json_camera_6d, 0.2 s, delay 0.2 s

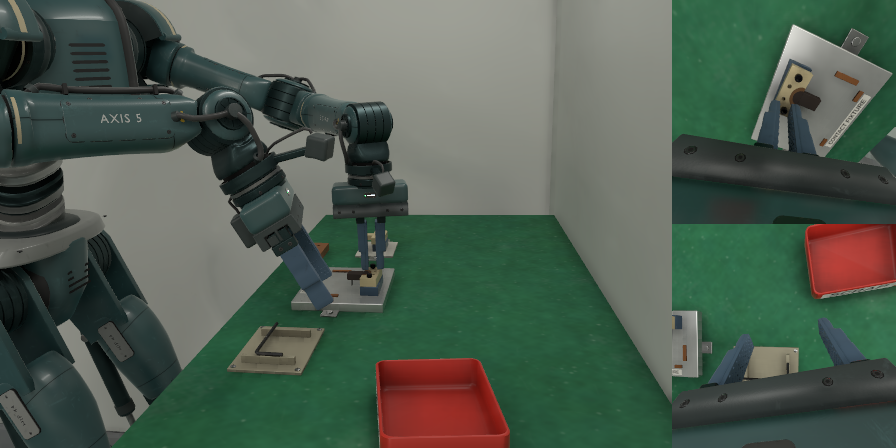R -18 66 719, 52 83 21, 2 23 -97, 80. L 56 56 981, 5 97 23, -100 5 4, 12. Base. Camera 336, -4 -97 -23
{"right": {"position": [-0.018, 0.066, 0.719], "rotation": [0.856, -0.507, -0.099, 0.024, 0.230, -0.973], "gripper": 0.080}, "left": {"position": [0.056, 0.056, 0.981], "rotation": [-0.033, 0.228, -0.973, -0.998, 0.045, 0.045], "gripper": 0.012}, "base": [0.000, 0.000, 0.000]}

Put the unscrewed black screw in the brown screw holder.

{"right": {"position": [-0.018, 0.066, 0.719], "rotation": [0.857, -0.507, -0.099, 0.024, 0.230, -0.973], "gripper": 0.080}, "left": {"position": [0.057, 0.055, 0.980], "rotation": [-0.031, 0.228, -0.973, -0.998, 0.046, 0.043], "gripper": 0.000}, "base": [0.000, 0.000, 0.000]}
